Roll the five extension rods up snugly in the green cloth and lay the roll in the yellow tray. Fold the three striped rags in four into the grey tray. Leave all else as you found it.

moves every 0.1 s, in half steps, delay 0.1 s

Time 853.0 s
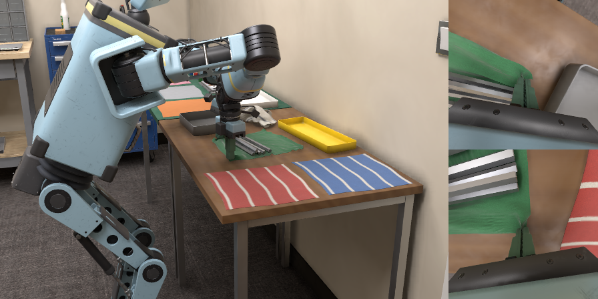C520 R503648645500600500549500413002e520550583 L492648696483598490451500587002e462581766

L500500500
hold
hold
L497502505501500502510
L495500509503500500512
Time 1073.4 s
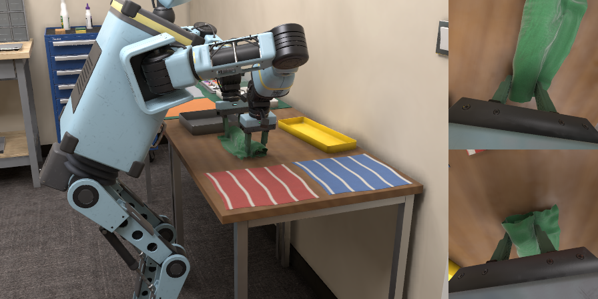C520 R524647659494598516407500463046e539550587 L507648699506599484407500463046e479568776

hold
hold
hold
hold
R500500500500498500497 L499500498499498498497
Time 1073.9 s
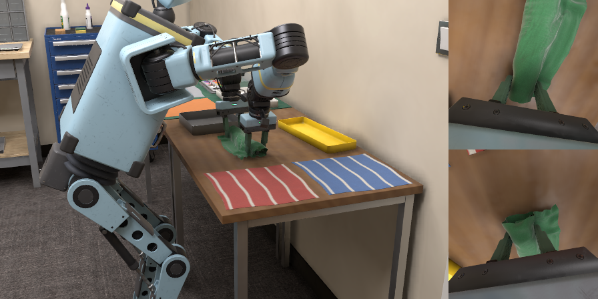C520 R524647660494598516407500463045e539550587 L507648699506599484407500463045e479568777

hold
R499498498
R499498498 L500500500
R498498501 L500498500
R498498501 L500498500501500502497
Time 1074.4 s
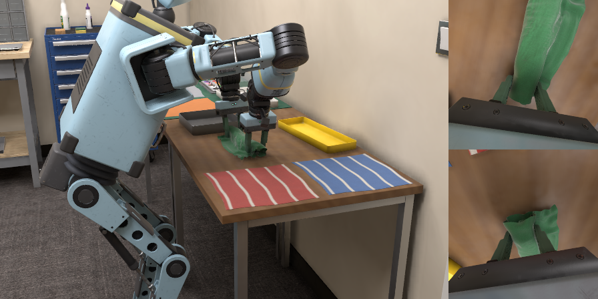C520 R524646659494598516407500462044e539550587 L507647699507598484407501462044e478568777

R500498500500500500497 L500498500
R500498500
R500498500500500500497 L500500500500500500497
hold
R500500500500500500497 L500500500500500500497
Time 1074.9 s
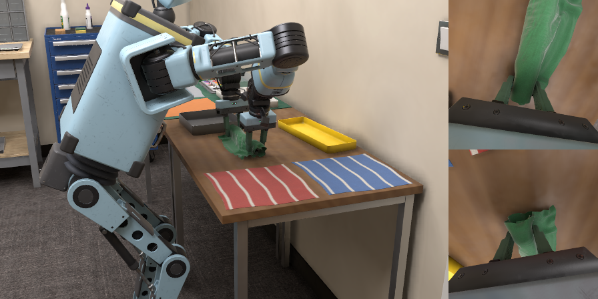C520 R524646660494598516407500462039e538550587 L507647699507598484407500463039e479567777

hold
R500502500500500500497 L500500500500500500497
hold
R500500500501500502497 L500500500500500500497
hold
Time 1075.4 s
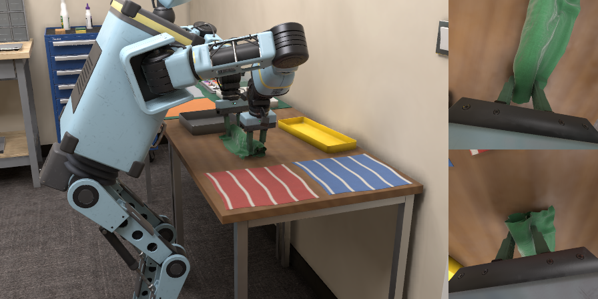C520 R524646660494598516407500462033e538550587 L507647699507598484407500463033e478567777

R500500500500500500500 L500500500500500500497
hold
hold
R497500500
R497498500499502498500 L499498498
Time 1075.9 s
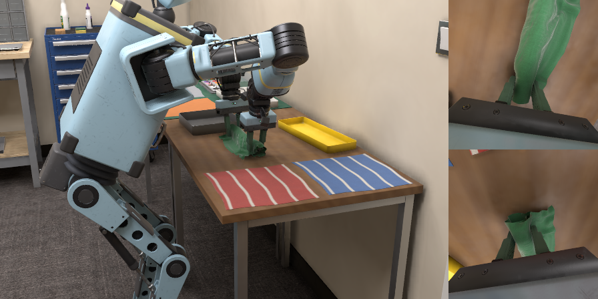C520 R524646660494598516407500462033e539550587 L507647699507598484407500463032e478567777

R497496500 L499496498
R500494500 L500494500
R500494500 L500494500
R501494502500500500497 L500494500
R500494500 L500494500
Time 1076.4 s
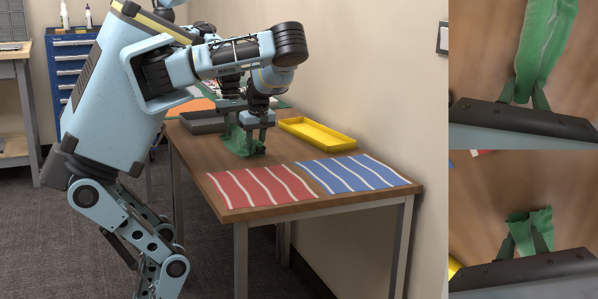C520 R523645659494599516407501463032e538549587 L507646699507598484407500463032e478567777

R500494500 L500494500
R500494500 L500494500e500490500
L500494500
hold
R500498500 L500498500498500501500
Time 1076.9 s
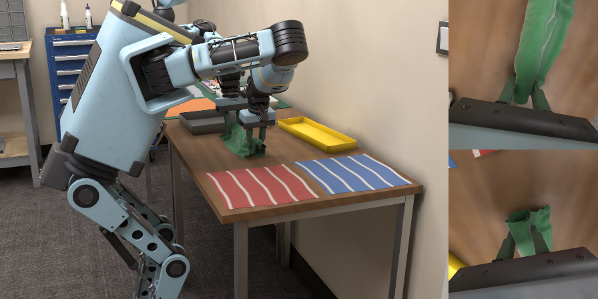C520 R523644659494599516407501463032e538548587 L507645699507599484407500463032e478565777

R500498500
hold
hold
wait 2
R503492500501500502500 L501494502
R505484503 L504486502502500499500
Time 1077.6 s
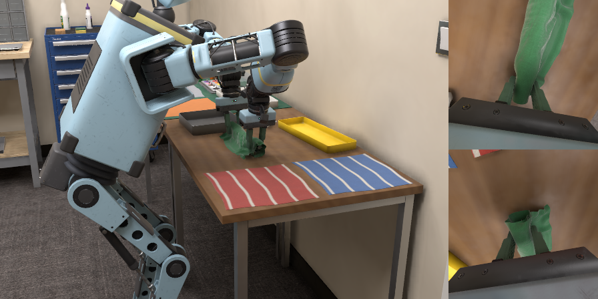C520 R523643659494599516407500463032e538548586 L507645699506598483407500463032e478565777

R508480504 L507480502
R508480501 L507478502
R510476503 L508476504
R511476504 L511476504
R515474506 L514474505
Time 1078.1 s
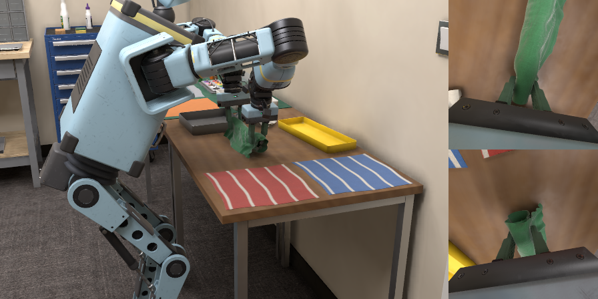C520 R525638660493598516407500463032e537546585 L509639700507599484407500463032e478562777

R518474506498500501500e496484498 L515474506
R521474507e496484501 L518474506
R521476507500500500500 L521476507
R526476507502500499500 L525476509
R530476509500500497500 L527476509500500497500
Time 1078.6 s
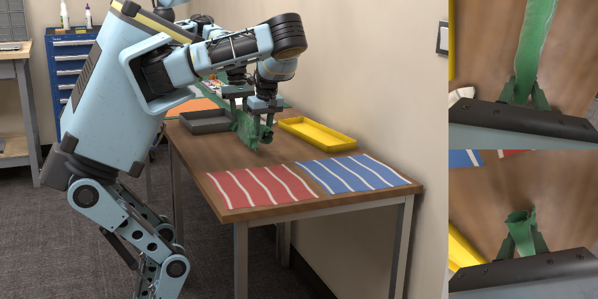C520 R530631662493598516407499462032e536543584 L514633702507599484407500463032e477559777

R535476513502500496500 L531476511502498496500e500482497
R537478514502500496500 L535478513502498496500e502484496
R541480514502500496500 L538478513502500496500e502484496
R544482514502500496500 L541480514502500496500
R545482515502500493500 L544482514502500493500
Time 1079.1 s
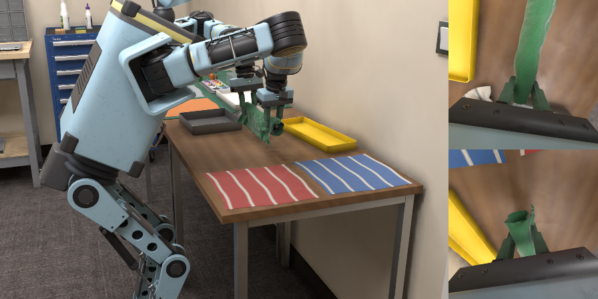C520 R540626665496598517408503462032e536542585 L523627705510598486408504462032e478555776

R544486514502500493500 L543488512502500493500
R545490513502500493500 L543490512501498494500
R547492514503500495500 L543492512502498496500
R548492513503500495500 L545492513503500495500
R548494513502500493500e502502516 L547492511502500493500
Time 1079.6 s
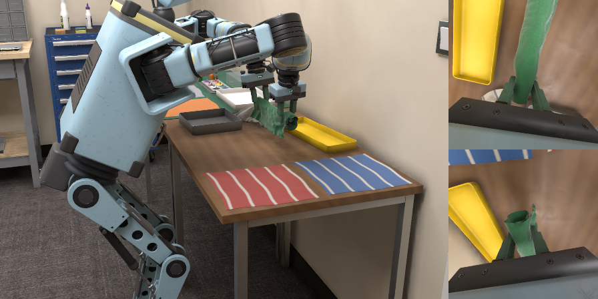C520 R553623669501598520408509461032e537544587 L535624709515598488408509461032e480555774

R548494513502500493500e501500514 L546492510502498493500
R548494513502500493500e502504516 L544494511502498493500
R550494512502498493500 L547494511502498493500
R550494515504498492500 L547494511502500493500
R548496513505500493500 L547496511502500493500
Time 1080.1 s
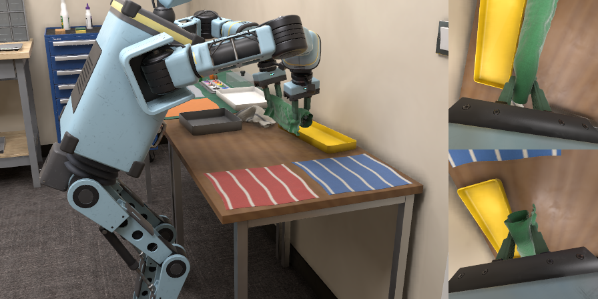C520 R566622673506597521410515460032e538546592 L548623712521597490410515460032e483556771

R547496511503500495500 L544496511502498493500
R545496513502500493500 L543496509502498493500e512498486
R544498514502500493500 L543498512e514496482
R542500515503500495500 L541498514502500496500e512504486
R545498515503502495500 L544498514502500493500e513506485
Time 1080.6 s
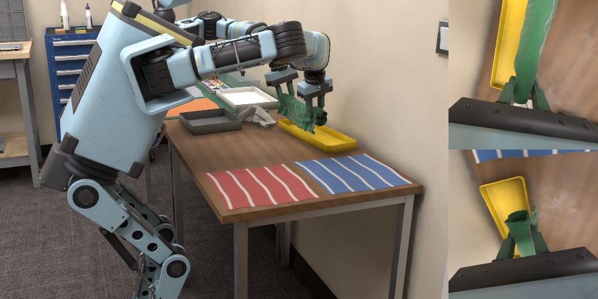C520 R578621676511596524411521459032e539549597 L560622715525596493411520459032e487556767

R538510516502502496500 L538508513502500496500e513510485
R540498519502502493500 L541500516502500493500
R534506517502500496500 L534506517
R531508517502500496500 L530510515500500497500
R528506513 L527508512500500497500
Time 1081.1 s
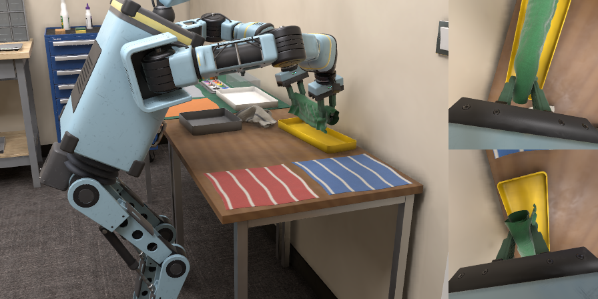C520 R588622681515595526412524460032e539554604 L570624720529595494412525460032e490559763

R521508511 L523508510
R519510511 L519510508500500500500
R516516508500500503500 L515516506498500501500
R512518506498500504500 L511520504498500504500
R509518505498502504500 L510518503498500504500
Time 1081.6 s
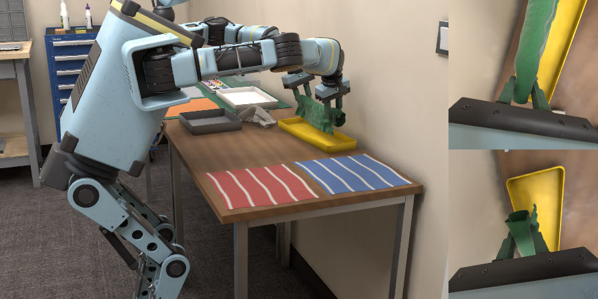C520 R594626683514596525412524460032e539560611 L575627722529595494412525460032e492562760

R507516505499502506500 L507516502498500504500
R505514503 L506514501498502504500
hold
R500500500500500500500
R498498501 L499498498
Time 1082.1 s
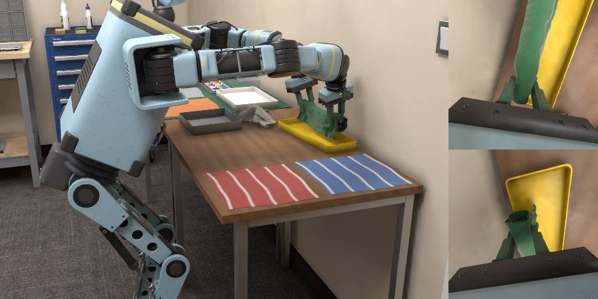C520 R595630684511596524411521460032e538563614 L577631723526596493411521460032e493564758

hold
hold
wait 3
R500500500 L499500498
L500502497497500500500
R500502500 L500504497
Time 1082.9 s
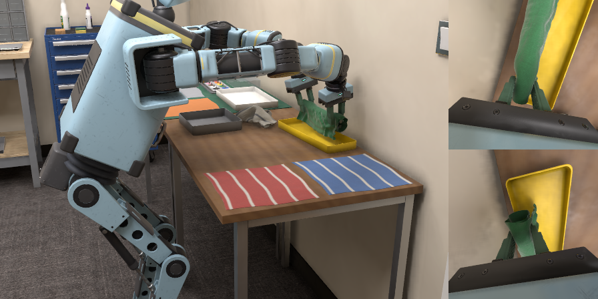C520 R596630684511596524411521460032e538563614 L577631723526596493411521460032e493565758

R502504499 L499504496
R500506497 L501506494500500500500
R500508497502502499500 L501508494
R500508497 L501508494
R499510498 L501508494
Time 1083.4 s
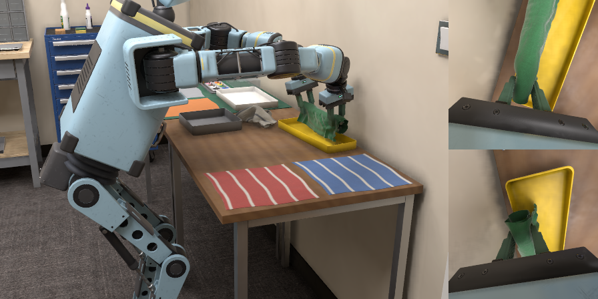C520 R596632683512596524411521460032e538564614 L577633722526596493411521460032e494566757

R499508498 L501510494
R499510496 L501510494
R500508497 L498508494
R499510498 L498510494
R497510500 L498510497
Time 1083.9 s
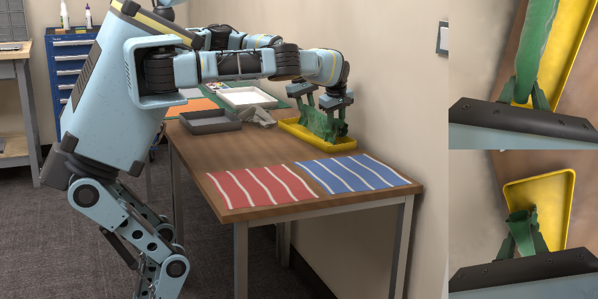C520 R596635682512596524411521460032e539566613 L577636721526596493411521460032e494567757

R496510498 L498510497
R494508499 L496510495
R494508499 L495510497
R494508499 L495508497
R494508499 L495506497
